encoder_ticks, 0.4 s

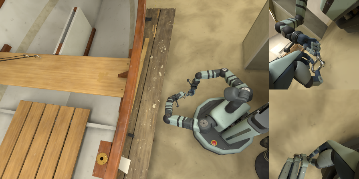R joints 67 22 98 86 69 -4 74, 428 33 131, 1 90 -44, -37 -41 -83, 0, tips 11 31 104, 14 45 105, 6 37 53, -8 36 47. L joints 74 41 67 86 9 -33 -125, 456 60 112, 1 -42 -91, 0 91 -42, 13, tips 13 -21 91, 14 -57 92, 6 -37 53, -9 -36 46. Torso joints 52. Camera 6 592 1917, 43 -8 -90, -55 -81 -19
2813,2300,3166,3024,2836,1998,2888,0,11,31,104,14,45,105,6,37,53,-8,36,47,2894,2515,2813,3026,2149,1678,621,13,13,-21,91,14,-57,92,6,-37,53,-9,-36,46,52

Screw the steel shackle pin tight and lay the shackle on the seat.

2817,2356,3126,3159,2750,2153,2779,1,11,28,104,13,49,105,6,37,53,-8,37,47,2894,2516,2813,3025,2149,1676,621,0,14,-31,86,16,-45,86,6,-37,53,-9,-36,46,52
